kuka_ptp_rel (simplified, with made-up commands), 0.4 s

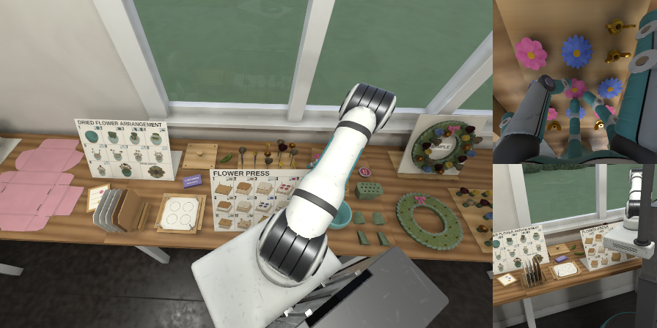R joints 65 63 82 0 34 123, 312 -541 37, 1 0 -100, -99 16 -1, 28, tips 0 -21 148, 113 -36 129, 13 18 148, -13 18 147, -113 -37 129. Torso joints 807. Base. Camera 3 146 943, 49 -30 -82, -52 -86 0

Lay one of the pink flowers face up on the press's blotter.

PTP_REL {A1 -0.07, A2 -3.87, A3 2.30, A4 -0.02, A5 1.55, A6 0.10}
GRIP(13.2)
SET_thumb({thumb_x 0.0, thumb_y 2.4, thumb_z -2.5})
SET_index({index_x -8.6, index_y 2.7, index_z 7.7})
SET_middle({middle_x -1.2, middle_y -2.2, middle_z -1.6})
SET_ring({ring_x 2.0, ring_y -2.1, ring_z -1.9})
SET_little({little_x 8.1, little_y 3.2, little_z 7.2})
